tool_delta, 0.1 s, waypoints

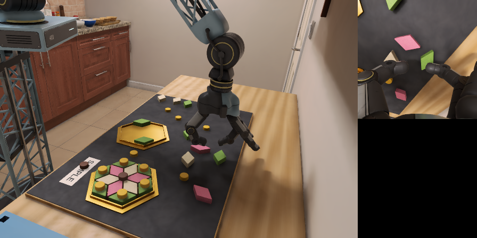R 122 414 653, -1 100 1, 100 1 9, 34, tips 0 -30 158, 30 125 157, 0 27 160, -30 122 159. Camera 478, 2 46 89, 100 -5 0

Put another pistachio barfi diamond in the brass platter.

R490526511499499486499t500500500i500500500m500500500r500503497
